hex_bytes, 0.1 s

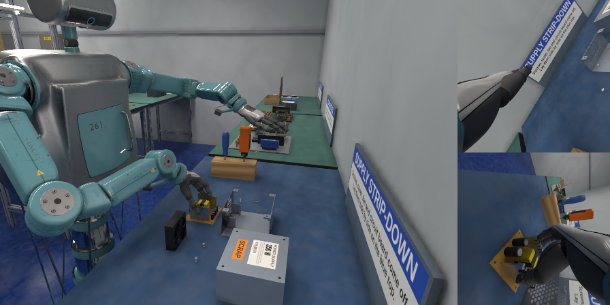R -80 458 795, 48 87 -13, 25 0 97, 71, tips 16 3 124, 21 89 125, 4 90 125. L 128 296 1009, 31 95 -1, -80 27 54, 29, tips 55 -104 74, 27 -143 97, 4 -153 102. Base. Camera 500, 1 33 94, 100 -2 0

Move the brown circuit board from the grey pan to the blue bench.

8008008008008008006A18008008008008008008008008008007FB80580080C7FEB21800800800800800800800800800800800800
